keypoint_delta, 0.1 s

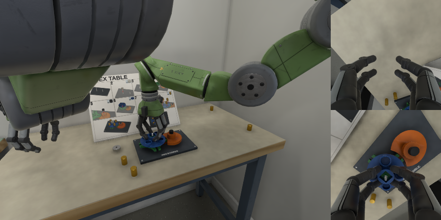R -61 312 522, 0 100 1, 92 1 -40, 18, tips 19 -17 146, 18 17 146, -18 18 146, -18 -18 147. L -404 261 410, 0 100 0, 14 0 99, 43, tips 18 30 146, 18 -30 146, -18 -30 146, -18 30 146. Base. Camera 1183, -1 37 93, 100 3 0

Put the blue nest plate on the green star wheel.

R500501500496499502505499499t500498500i500502500m500502500r500498500 L500500500500500505499500496i500500501m500500501r500500501 B500500500
